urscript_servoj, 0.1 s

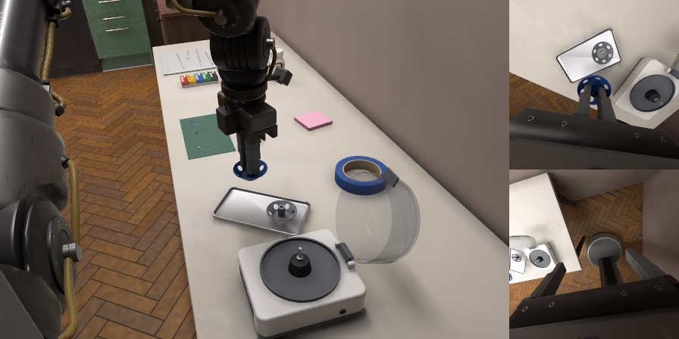R joints 157 -14 -133 79 -30 74 -161, 454 50 384, 0 0 -100, 0 -100 0, 110. L joints -1 121 -10 116 -66 22 -46, 335 570 146, 0 1 -100, 27 -96 -1, 13. Torso joints 669. Camera 221 25 526, 18 80 -58, 97 -25 -5
servoj([2.7420, -0.2368, -2.3237, 1.3761, -0.5172, 1.2896, -2.8078]) # right
rq_move(0) # right
servoj([-0.0249, 2.1106, -0.1755, 2.0330, -1.1471, 0.3870, -0.7949]) # left
rq_move(225) # left
set_torso([0.669])

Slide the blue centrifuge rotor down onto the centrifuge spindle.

servoj([2.7421, -0.2358, -2.3231, 1.3772, -0.5173, 1.2885, -2.8076]) # right
servoj([-0.1198, 2.1288, -0.0083, 2.1606, -1.1372, 0.3732, -0.2815]) # left
rq_move(235) # left
